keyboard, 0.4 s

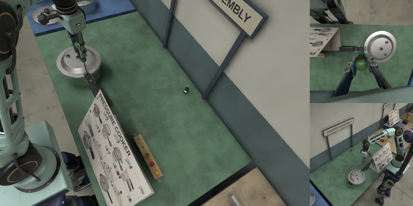R -245 597 575, -1 100 0, -72 -1 70, 30. Base. Camera 1767, 9 86 50, 99 -10 0

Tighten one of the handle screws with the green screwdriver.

> f2 e2 x9
